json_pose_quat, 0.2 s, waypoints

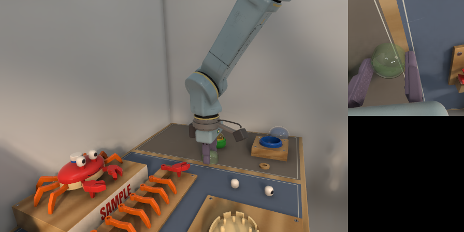R 527 -108 21, 0 0 -100, 0 100 0, 46. Camera 347 394 303, 45 -84 -29, -89 -46 -6
{"arm": {"position": [0.527, -0.108, 0.021], "rotation": [0.002, -0.001, -1.000, -0.002], "gripper": 0.046}}

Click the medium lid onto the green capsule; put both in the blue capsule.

{"arm": {"position": [0.527, -0.113, 0.042], "rotation": [0.002, 0.000, -1.000, -0.001], "gripper": 0.036}}
